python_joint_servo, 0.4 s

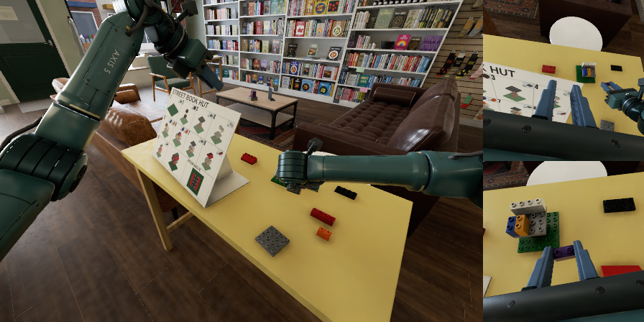R joints 92 29 -103 99 -137 87 105, 584 -167 76, 65 -34 -68, -47 -88 0, 30. L joints 87 16 -36 67 -114 91 -7, 640 84 341, 50 -50 -71, -72 -70 -1, 22. Torso joints 263. Base. Camera 118 2 451, 84 2 -55, 3 -100 0
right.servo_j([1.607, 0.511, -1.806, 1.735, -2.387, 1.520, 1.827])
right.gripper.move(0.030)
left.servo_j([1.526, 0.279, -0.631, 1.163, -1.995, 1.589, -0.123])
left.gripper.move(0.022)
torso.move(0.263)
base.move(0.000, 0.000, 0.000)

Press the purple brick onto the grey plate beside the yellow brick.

right.servo_j([1.648, 0.629, -1.817, 1.789, -2.392, 1.258, 1.576])
right.gripper.move(0.000)
left.servo_j([1.521, 0.281, -0.632, 1.168, -1.997, 1.586, -0.123])
torso.move(0.265)
